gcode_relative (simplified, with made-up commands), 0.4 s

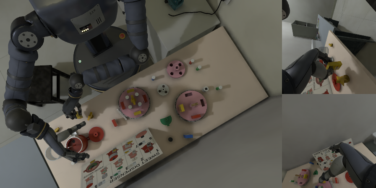R 518 -247 411, 30 79 -54, 87 -45 -18, 96, tips 15 -12 123, 21 106 124, 4 106 125, -13 107 122, -28 104 102. L 363 -299 76, 61 -5 -79, 8 100 0, 11, tips 15 -34 124, 23 -60 125, 7 -60 125, -10 -41 61, -21 -40 56. Camera 571 -38 1201, -11 7 -99, 53 85 0

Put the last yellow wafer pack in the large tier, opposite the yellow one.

T2 G91 G1 X-0.3 Y-0.1 Z9.1 A0.0 B0.0 C0.0 S0.0
T2 M100 (ring) 0.4 -0.9 -3.0
T2 M100 (little) -0.8 -0.6 -2.8
